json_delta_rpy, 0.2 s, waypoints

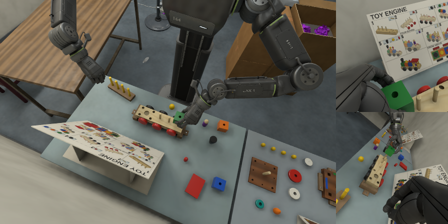R 452 -269 207, 0 0 -100, 26 97 0, 0, tips 9 40 101, 18 39 104, 6 37 57, -8 34 51, -18 33 46. L 449 98 135, 0 -47 -88, -100 0 0, 39, tips 13 -12 105, 20 -64 105, 5 -64 105, -8 -34 48, -18 -34 44. Base. Camera 776 129 801, -44 -12 -89, -37 93 6

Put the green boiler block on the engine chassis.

{"right": {"thumb": {"thumb_x": 1.8, "thumb_y": -1.0, "thumb_z": 0.5}, "index": {"index_x": 0.2, "index_y": 1.3, "index_z": 1.1}, "middle": {"middle_x": 0.0, "middle_y": 0.0, "middle_z": -0.1}, "ring": {"ring_x": -0.3, "ring_y": 0.2, "ring_z": 0.6}, "little": {"little_x": 0.6, "little_y": 0.7, "little_z": 0.4}}, "left": {"position": {"x": 0.6, "y": 1.0, "z": -3.5}, "rotation": {"roll": 0.0, "pitch": 0.3, "yaw": -0.5}, "grip": 0.31, "thumb": {"thumb_x": 1.5, "thumb_y": -19.3, "thumb_z": -3.3}, "index": {"index_x": -0.9, "index_y": 10.0, "index_z": -1.7}, "middle": {"middle_x": -0.3, "middle_y": 9.9, "middle_z": -2.7}, "ring": {"ring_x": -0.1, "ring_y": -0.1, "ring_z": -0.3}, "little": {"little_x": 0.3, "little_y": 0.0, "little_z": 0.0}}, "base": {"forward": 0.0, "left": -0.2, "turn_left": 0.0}}
